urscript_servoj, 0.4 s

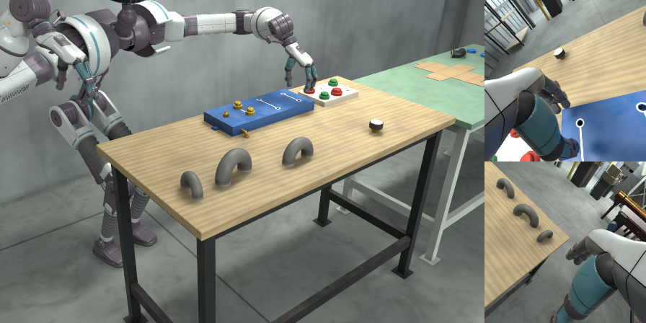R joints 13 75 69 127 90 -102 24, 460 -519 1129, 0 0 -100, 100 0 0, 119, tips 21 -14 152, 30 130 154, 6 130 155. L joints 115 69 -71 111 66 -74 44, 755 364 952, -2 -1 -100, -100 -2 2, 60, tips 21 -18 153, 34 -98 155, 9 -99 155. Torso joints 312. Base. Camera 1590 -1395 1640, -47 74 -48, 84 54 2
servoj([0.2255, 1.3175, 1.2024, 2.2193, 1.5644, -1.7790, 0.4195]) # right
rq_move(0) # right
set_thumb([0.021, -0.014, 0.152]) # right
set_index([0.030, 0.130, 0.154]) # right
set_middle([0.006, 0.130, 0.155]) # right
servoj([2.0115, 1.2030, -1.2436, 1.9409, 1.1546, -1.2936, 0.7752]) # left
rq_move(126) # left
set_thumb([0.021, -0.018, 0.153]) # left
set_index([0.034, -0.098, 0.155]) # left
set_middle([0.009, -0.099, 0.155]) # left
set_torso([0.312])
set_base([0.000, 0.000, 0.0000])

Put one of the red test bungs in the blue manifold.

servoj([0.2281, 1.3212, 1.2059, 2.2170, 1.5679, -1.7819, 0.4206]) # right
servoj([2.0416, 1.2099, -1.2705, 1.7430, 1.1577, -1.2457, 0.6891]) # left
rq_move(125) # left
set_thumb([0.021, -0.017, 0.153]) # left
set_middle([0.009, -0.098, 0.155]) # left
set_torso([0.310])
